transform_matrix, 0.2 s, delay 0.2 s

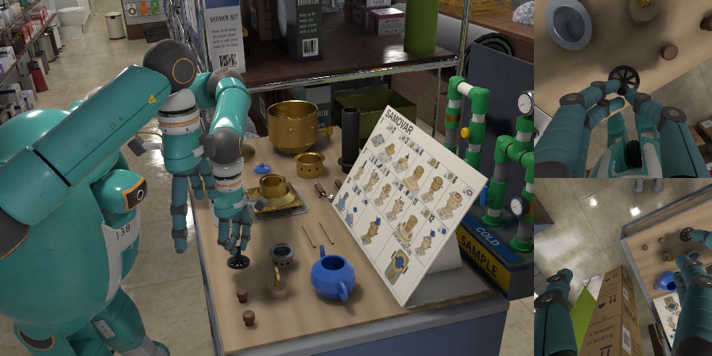R 410 -298 314, 0 0 -100, 0 100 0, 126, tips 0 -75 146, 12 74 147, -12 74 147. L 408 -63 89, 0 0 -100, -31 -95 0, 1, tips 0 10 146, 12 -12 148, -12 -5 144. Base. Camera 644 -956 727, -15 87 -46, 99 14 -7
right matrix: -1.000 0.002 0.002 0.410 0.002 1.000 0.004 -0.298 -0.002 0.004 -1.000 0.314; gripper: 0.126; thumb: 0.000 -0.075 0.146; index: 0.012 0.074 0.147; middle: -0.012 0.074 0.147
left matrix: 0.951 -0.310 0.000 0.408 -0.310 -0.951 -0.002 -0.063 0.001 0.002 -1.000 0.089; gripper: 0.001; thumb: 0.000 0.010 0.146; index: 0.012 -0.012 0.148; middle: -0.012 -0.005 0.144
base: 0.000 0.000 0.000

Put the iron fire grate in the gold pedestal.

right matrix: -1.000 0.002 0.002 0.410 0.002 1.000 0.003 -0.298 -0.002 0.003 -1.000 0.315
left matrix: 0.951 -0.309 0.018 0.420 -0.309 -0.951 0.011 0.041 0.014 -0.016 -1.000 0.118; gripper: 0.000; thumb: 0.000 0.006 0.144; index: 0.012 -0.004 0.145; middle: -0.012 -0.004 0.144
